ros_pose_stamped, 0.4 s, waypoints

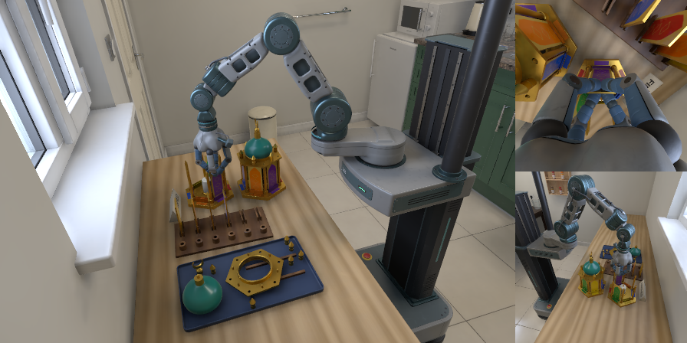R 573 -179 133, 0 0 -100, 96 -26 0, 5, tips 0 -12 156, 12 0 156, 0 12 156, -12 0 156. Base. Camera 664 800 730, -20 -82 -54, -96 28 -7
pose: {position: {x: 0.5732, y: -0.1793, z: 0.1329}, orientation: {x: -0.795, y: -0.607, z: 0.000, w: 0.001}}
gripper: {position: 0.0053}
thumb: {thumb_x: 0.0000, thumb_y: -0.0124, thumb_z: 0.1560}
index: {index_x: 0.0123, index_y: 0.0000, index_z: 0.1560}
middle: {middle_x: 0.0000, middle_y: 0.0120, middle_z: 0.1559}
ring: {ring_x: -0.0119, ring_y: 0.0000, ring_z: 0.1561}
base: {forward: 0.0000, left: 0.0000, turn_left: 0.000}

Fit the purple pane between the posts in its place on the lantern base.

pose: {position: {x: 0.5734, y: -0.1794, z: 0.1239}, orientation: {x: -0.795, y: -0.607, z: 0.000, w: 0.001}}
gripper: {position: 0.0000}
thumb: {thumb_x: 0.0000, thumb_y: 0.0006, thumb_z: 0.1488}
index: {index_x: -0.0084, index_y: 0.0000, index_z: 0.1432}
middle: {middle_x: 0.0000, middle_y: -0.0076, middle_z: 0.1432}
ring: {ring_x: 0.0085, ring_y: 0.0000, ring_z: 0.1433}
base: {forward: -0.0001, left: 0.0000, turn_left: 0.001}
